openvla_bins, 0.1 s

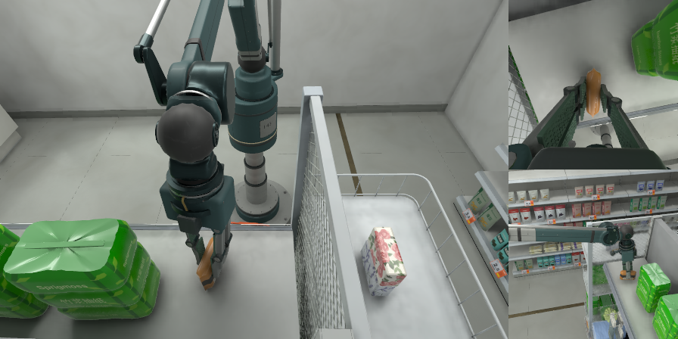R -92 183 603, 1 77 64, -96 -17 21, 29. Camera 619, -4 -68 -74

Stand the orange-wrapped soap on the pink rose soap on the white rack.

130 118 124 128 128 128 37
